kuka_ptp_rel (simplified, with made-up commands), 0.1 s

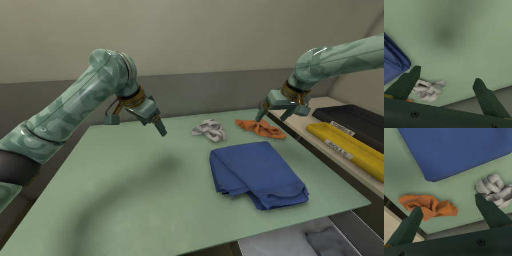R joints -17 140 14 100 138 -56 45, 558 -374 1018, 30 -3 -95, 9 100 -1, 90. L joints 89 21 -54 94 120 -132 67, 561 72 1021, 22 -21 -95, 71 71 0, 90. Torso joints 247. Base. Head -8 38. Camera 190 -12 1294, 78 -11 -62, -14 -99 0

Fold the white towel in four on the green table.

R: PTP_REL {A1 0.17, A2 0.12, A3 -0.03, A4 0.20, A5 -0.03, A6 0.02, A7 0.18}
L: PTP_REL {A1 -0.03, A2 0.20, A3 0.06, A4 0.24, A5 0.09, A6 0.02, A7 0.04}
SET_base({forward 6.4, left 2.7, turn_left -1.84})
